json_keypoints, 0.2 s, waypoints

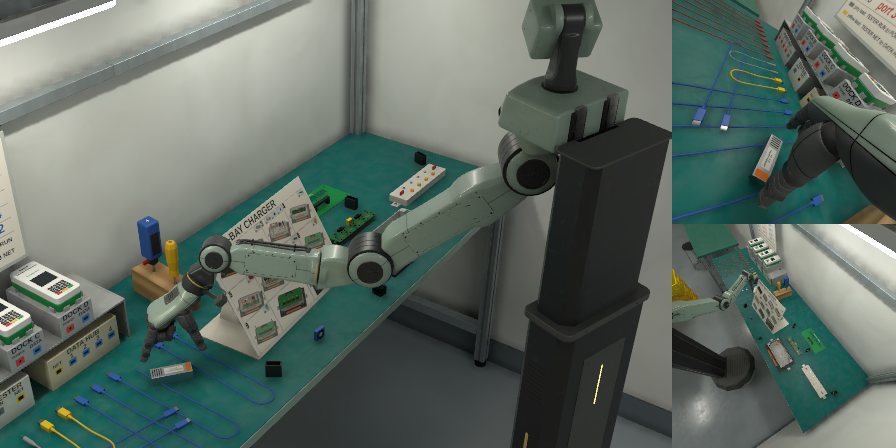R 516 636 84, -1 -1 -100, 34 94 -1, 79, tips 20 -11 148, 20 123 149, 8 52 90, -14 48 80. Base. Camera -993 1283 1428, 68 -50 -53, -59 -81 0
{"arm": {"points": [516.6, 636.7, 204.0, 499.3, 589.0, 84.4, 532.6, 682.5, 83.5], "thumb": [19.8, -11.1, 148.1], "index": [19.8, 122.6, 149.2], "middle": [7.7, 52.1, 90.0], "ring": [-13.7, 48.1, 80.2]}, "base": [0.0, 0.0, 0.000]}

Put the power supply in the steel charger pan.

{"arm": {"points": [518.3, 642.6, 177.7, 502.1, 596.2, 57.5, 535.2, 689.7, 57.9], "index": [19.8, 122.4, 149.1], "middle": [7.7, 51.9, 89.9], "ring": [-13.7, 48.1, 80.1]}}
